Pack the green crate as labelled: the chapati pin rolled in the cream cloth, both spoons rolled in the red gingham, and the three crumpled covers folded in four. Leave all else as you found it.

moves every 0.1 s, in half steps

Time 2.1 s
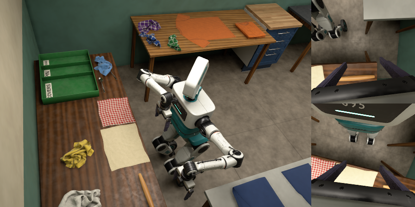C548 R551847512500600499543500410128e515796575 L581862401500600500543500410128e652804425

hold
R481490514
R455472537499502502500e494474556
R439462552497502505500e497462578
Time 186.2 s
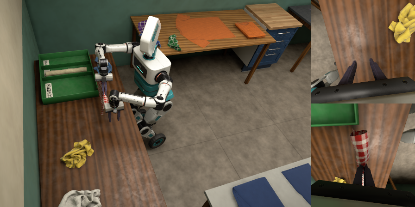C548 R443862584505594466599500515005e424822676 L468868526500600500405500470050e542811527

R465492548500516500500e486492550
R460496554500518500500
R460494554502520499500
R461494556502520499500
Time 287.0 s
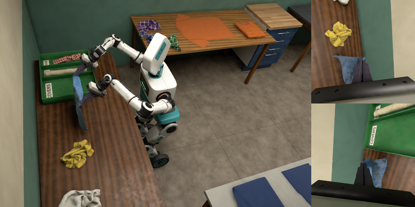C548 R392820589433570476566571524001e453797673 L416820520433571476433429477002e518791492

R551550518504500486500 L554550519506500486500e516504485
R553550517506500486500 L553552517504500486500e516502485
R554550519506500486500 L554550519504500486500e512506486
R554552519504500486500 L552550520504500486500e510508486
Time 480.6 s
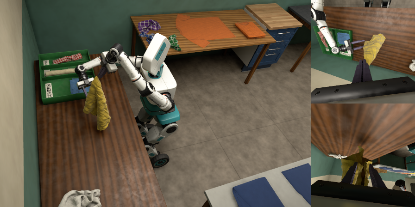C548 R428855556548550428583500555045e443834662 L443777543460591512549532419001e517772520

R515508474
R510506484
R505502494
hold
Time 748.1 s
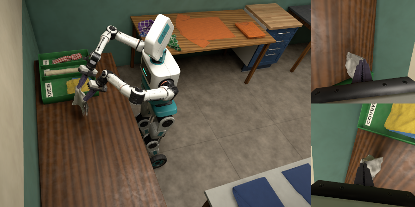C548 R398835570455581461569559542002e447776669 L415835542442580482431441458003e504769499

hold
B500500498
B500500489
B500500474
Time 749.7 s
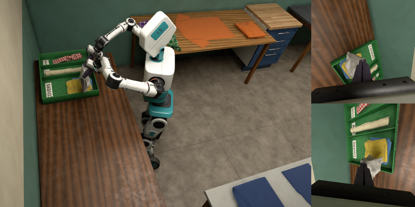C548 R398835633444581482580559511002e481776705 L402835600440580506420441488002e467768527

R500500500 L500500500
Re501492498
hold
hold
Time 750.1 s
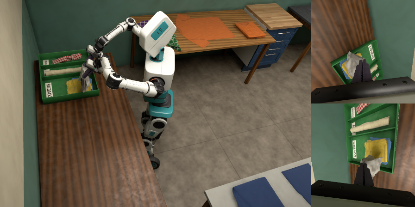C548 R398835633444581481580559511002e481775705 L402835600440580506420441488002e467768526

hold
R500500500
hold
hold
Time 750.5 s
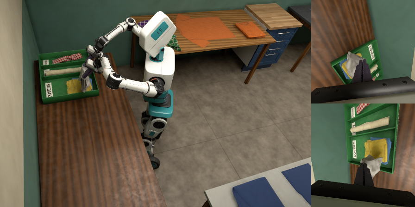C548 R398835633444581482580559511002e481775705 L402835600440580506420441488002e467768526

hold
hold
hold
hold
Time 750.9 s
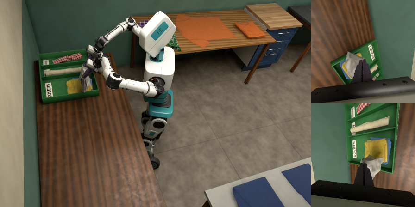C548 R398835633444581482580559511002e481775705 L402835600440580506420441488002e467768526

hold
hold
hold
hold
hold
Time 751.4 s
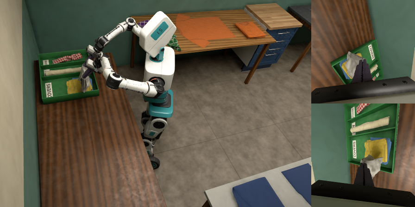C548 R398835633444581482580559511002e481775705 L402835600440580506420441488002e467768526

hold
hold
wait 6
R471502507502496506500 L477504507499496504500
R442504516501494510500 L453506517499492509500
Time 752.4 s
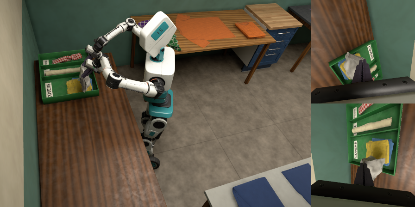C548 R393835634442579481578561513002e481776704 L399835601438579505422439487002e467769528

R432508519499494511500 L443508519499492511500
R432508517500492513500 L445506519499492511500
R433506514500492513500 L445504519500490513500
R434504516500492513500e488518487 L445506519500490513500
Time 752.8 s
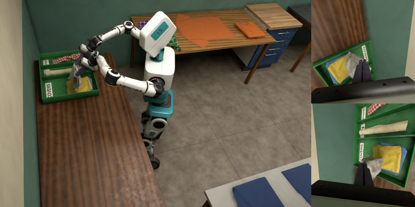C548 R378837637437574477572567518002e478782702 L386837606432574499428433482002e464773538

R434506518500492513500 L445506519498492513500
R434506516500492513500 L445506519498492513500e494518554
R434506516500492513500 L445504519497490511500e497520559
R435506514500494513500 L447506518499490511500e499526557
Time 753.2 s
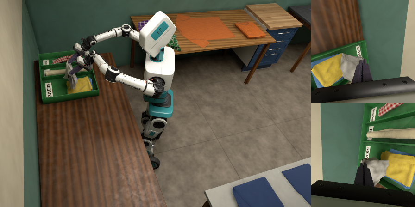C548 R363838641433569473565573522002e474787698 L374838610427568493435427478003e462777551

R445512506498496513500 L453512510497496511500
R456518499497498511500 L458520498495500512500
R459522496497500511500 L458522494497500511500
R458524494497502511500 L460524493497500511500
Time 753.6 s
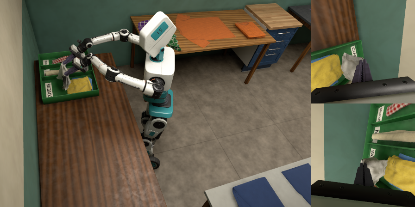C548 R353843641428562470559578521002e471795692 L364843610422561490441422479003e462784558

R458524494495502512500 L461524495497500511500
R458522494495500512500 L461522495497500511500
R459522496497500511500 L461522495497500511500
R461522495497500511500 L461524495497500511500
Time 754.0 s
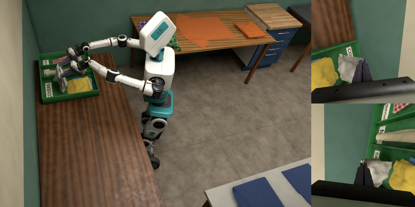C548 R344848640423555468552583519002e468803683 L355848609417555489448417481003e462792563

R465518496497502509500 L463520497497500509500
R466510498499502509500 L470516497497500509500
R474514497499500509500 L476516497498500507500
R491528499501500502500 L491520499
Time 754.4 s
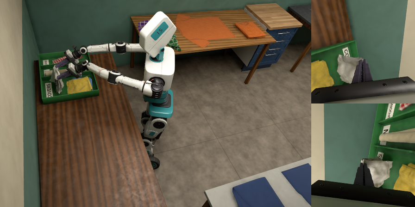C548 R338852639420550467547586517002e467809669 L349852608414550488452414483003e463801570

R501528504 L503522503
R507524504501502498500 L509522501499500498500
R510524505 L509524503501500498500
R509524503501500498500 L509526503501500498500
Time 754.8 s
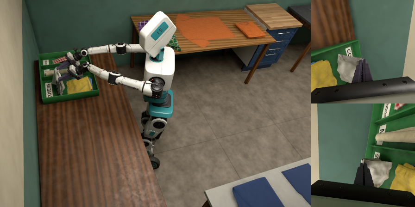C548 R340858640420552469549585517002e467812670 L351858609415551488451415482003e464803570

R507522504501498498500 L507524502501500498500
R505512503 L504512501
R502504501
hold
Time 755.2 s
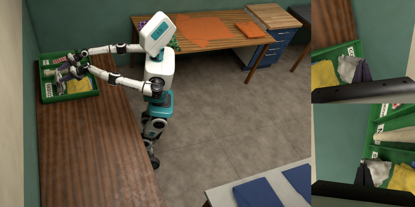C548 R341860640421553468550585518002e468813671 L352860609415552488450415482003e464805570

hold
hold
hold
R498498501
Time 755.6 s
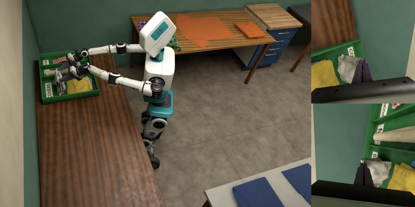C548 R341860640421553468550585518002e468813671 L352860609415552488450415482003e464805570

R498498499
hold
hold
hold
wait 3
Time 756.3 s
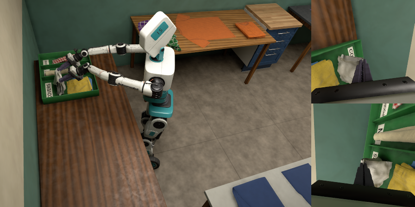C548 R341860640421553468550585518002e468813670 L352860609415552488450415482003e464805570

R502498501 L502500501
R514498506501500496500 L516500505501500496500
R531500512502500493500e508476575 L533500511502500493500
R540502515503500491500 L540500513504500493500
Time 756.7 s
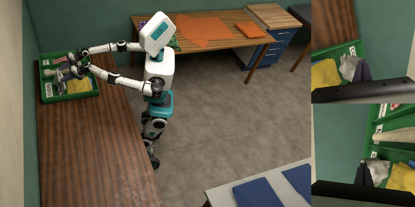C548 R344859641422555469551584519002e468810679 L355860611417554489448417481003e463802567

R545506516503500489500 L540502513503500491500
R542506514503500489500 L540506513503500489500
R543510516505500488500 L540510515505500488500
R543512516504500486500 L540510515504500486500
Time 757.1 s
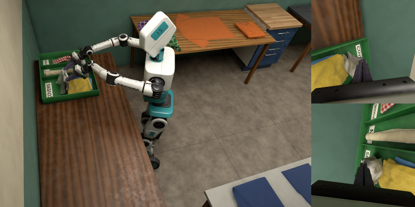C548 R353861645427562471558579521002e471805691 L364861614421561491442422479003e461798563

R542512514504498486500 L542512514504500486500
R542520514504498486500 L542520514504498486500
R542526514504500486500 L542526514505500488500
R542528514505500488500e506486519 L542530514504500486500
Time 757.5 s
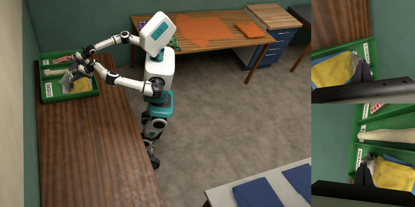C548 R363865648434570473566571523002e474802698 L374865617428569493434429476002e461797561

R540526513505500488500 L540528513505500488500
R524516509 L524518509502500493500
R509508501501500496500 L507506502
R500502500
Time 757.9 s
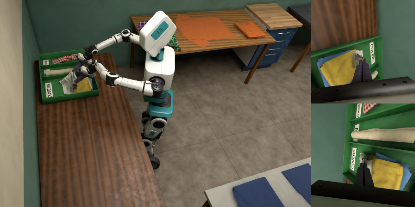C548 R368869650438574474570567525002e475801700 L379869619432573494430433475002e461797561

hold
hold
L500500500
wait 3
R514514504503500495500 L512514505502500493500
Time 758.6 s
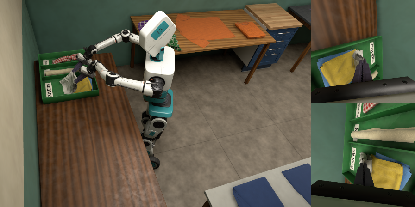C548 R368869650438574474570567525002e475801700 L379869619432573494430433475002e461797561

R526530509503500491500 L526530509503498489500
R529534512503500489500 L531534512501498489500
R531534512505500488500 L531534512500498487500
R530532510505500488500 L530534510502498487500
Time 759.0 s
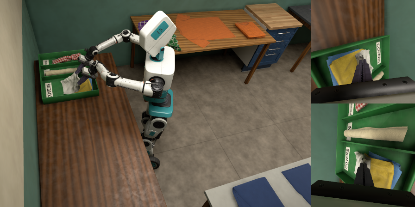C548 R374876652444580476575561527002e476802702 L385876621439579494425440473002e461801562

R530532510505500488500 L528532508503498489500
R528530508505500488500 L526530511503500489500
R524528509503500491500 L524526509503500491500
R522528510503500491500 L523526508503500491500
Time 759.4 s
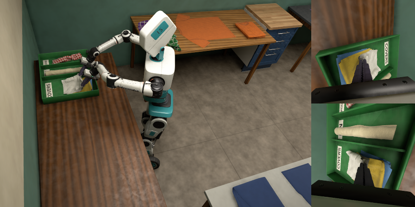C548 R380883654451584479580553528002e476803703 L391883623445584496420447472002e462804563

R524526509503500491500 L523526508503500491500
R523524508504500493500 L524526509503500491500
R523526508504500493500 L524526509501500491500
R523526508501500491500e503500503 L523526508502500493500
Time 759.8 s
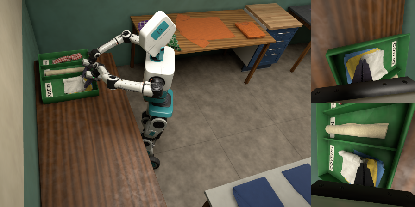C548 R385889656456588481583548530002e477805703 L397889625451587497417453470002e462807563

R521524508501500491500 L521522508504500493500e500506500
R512512505 L514514504e499502502
R504504501501500498500 Le500496500
hold
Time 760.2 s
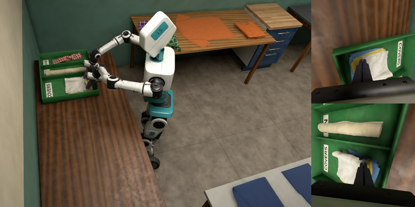C548 R388892657460590482585544530002e477805703 L400892626454589499415456470002e462808563

hold
hold
hold
R501504502505500488510 L500504500504500486510
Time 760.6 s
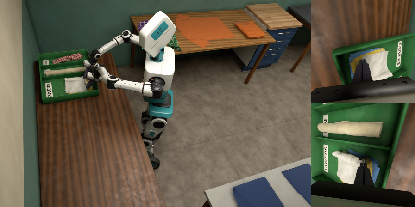C548 R388892657461590483585542530002e477805703 L400892626456590499415457470002e462808563

R502508501509500476516 L502508499507500475516
R502504499508500479500 L502506501508500479500
R504500501505500488520 L505502503507500488519
R507500502503500491500 L507498502504500493500
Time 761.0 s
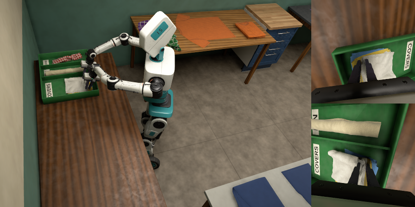C548 R389893657474596487590529532022e473806695 L400893626469595504410471468021e462810564

R507500502503500491500 L507500502501500491500
R507498502503500491500 L507498502503500489500
R509492503505500488500 L510492505505500488500
R512476505506500486500 L512478505504500486500
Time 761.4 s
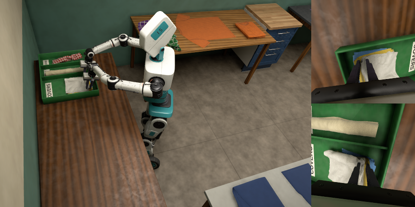C548 R391892658483598490592520533022e471806691 L402892627477597506408480467021e463810564

R512462505506500486504 L512464505506500486504
R505458503503500491500 L507458502503500491500
R500458500501500496508 L499456498501500498508
R497458497500500500500 L496458499
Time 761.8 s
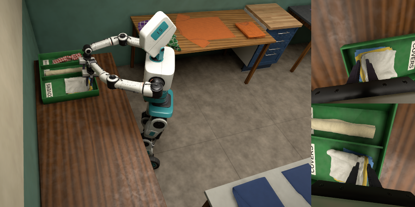C548 R392882658488599492593514533030e470802688 L403882627482598509407486467025e462806564

R495456497501500502510e499470504 L494456495498500501518
R489446497498500507500 L495444483497500505500
R482432495495500512500 L491432469495500512500e488452454
R479428492494500514500 L490428461494500514500e492446452
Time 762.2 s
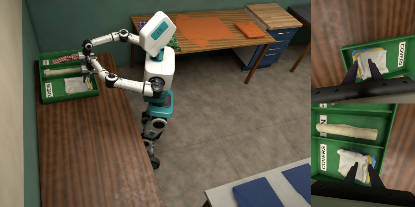C548 R389869657482598490592521533040e471795691 L401869623476597506408479467039e460799558

R479432492494500514500 L491434465496500514500
R489460497 L494462479
R498488499 L498488492499500502500
hold
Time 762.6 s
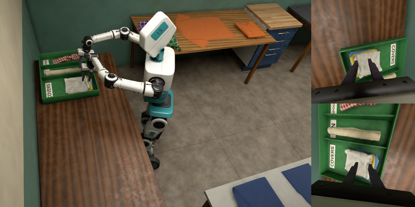C548 R387862656477597488591526533040e472791693 L401862619471596505409474468039e460793552

hold
R500500500
hold
R498512492499498504490 L502498493500500500511
R493530477499496511500 L509494481499500502500
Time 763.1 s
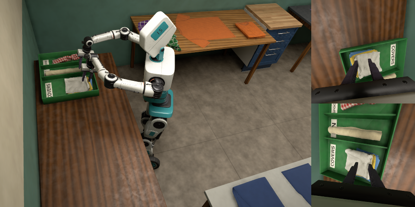C548 R387864655475596488590528533040e472791694 L401861617471595504409473468039e460792551

R491542469500496515480 L513492469497500505520
R489544466500496515500e503514503 L517492466497500505500
R489544466498494515487e500512500 L515492466499500504510
R489544466498494515500 L515492466499500504500
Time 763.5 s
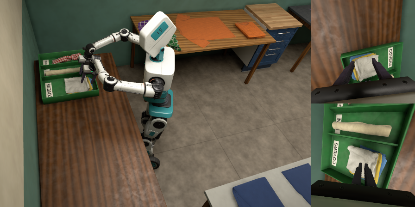C548 R384873647464592486585538537010e472795694 L404860610466594503410469468069e460790542

R489546466498494515490 L515492466497500505510
R491544465499494517500 L515492466497500505500
R491542471500496513500 L511494476
R493536477 L505498488498500501500
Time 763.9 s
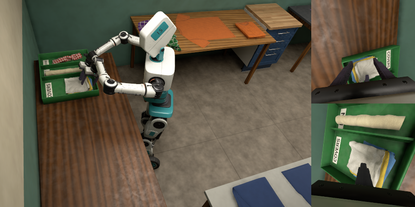C548 R382883640456588484579546540000e471800692 L407858604463593502411466469079e461788533

R493534483
R492532486
R492532486
R492532486501500502500
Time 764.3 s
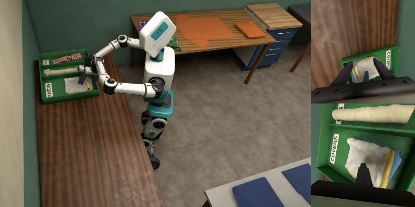C548 R380890637456588484579546539000e470805687 L407858604463593502411466469079e461788534

R495528489
R498518494
R500512500
R501510502
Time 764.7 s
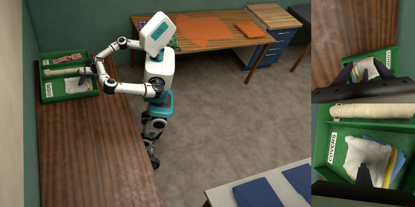C548 R380894636455588484579547539000e469809684 L407858604463593502411466469079e461788534

R500512500
R500512500
R502510501
R509504501
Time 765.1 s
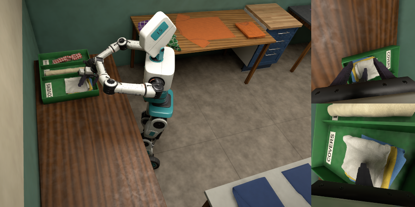C548 R380897636456588484579547540000e469810684 L407858604463593502411466469079e461788534

R512500505e501486510
R512498507e502488514
R509500503e504496511
R504502501e501498504
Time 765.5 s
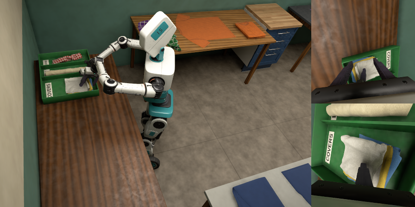C548 R383897637455588484579547539000e470808687 L407858604463593502411466469079e460788534

hold
hold
hold
R500502500
R500506500
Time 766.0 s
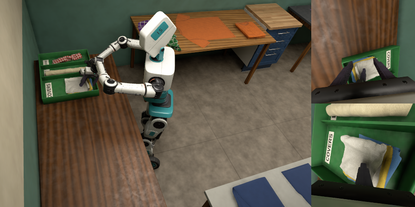C548 R383897637455588484579547540000e470808687 L407858604463593502411466469079e461788534

R505506503
R511502503
R514500504
R512502505
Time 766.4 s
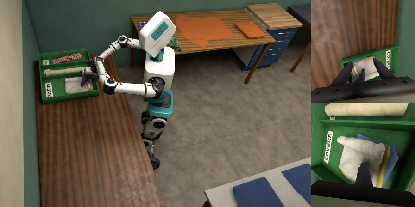C548 R385897638455588484579547539000e470808689 L407858604463593502411466469079e461788534

R507502504
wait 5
R500502500
R500504500
hold
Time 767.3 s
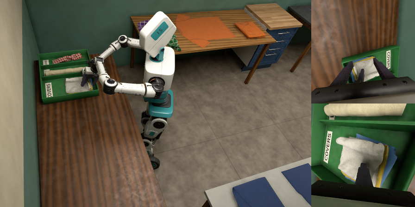C548 R386898638455588484579547539000e471808689 L407858604463593502411466469079e461788534

hold
R501496502
R500488500
R499484498
R498480501500500500510
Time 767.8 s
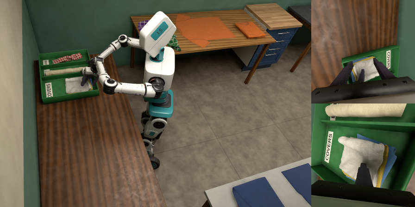C548 R386896638455588484579547540000e471806690 L407858604463593502411466469079e461788534

R500466508
R505450515500500500520
R507444517
R506444519499500498520e508464525
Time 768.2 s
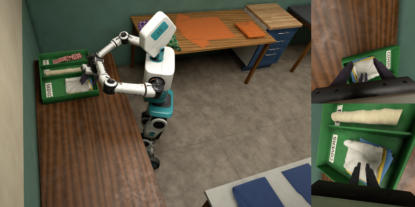C548 R387886641455588484579547539020e472801695 L407858604463593502411466469079e461788534

R506446525500500494500e508466519
R506448532500500492520e508472519 L500500500
R506450534500502492500
R506448534501502489520
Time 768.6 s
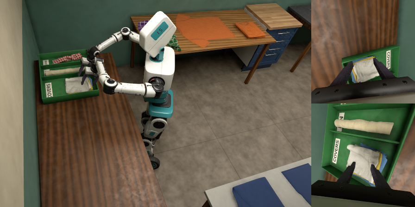C548 R388874647459590484581543539060e474794700 L407858604463593502411466469079e460788534

R504448534501500489500
R504446534499500490521
R507448536501502489500
R506450532501502491500
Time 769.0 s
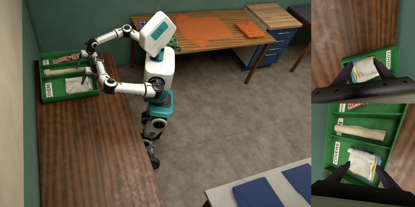C548 R389862655467593485585536538100e476790702 L407858604463593502411466469079e460788534

R503470518
hold
hold
L515482502500498500516
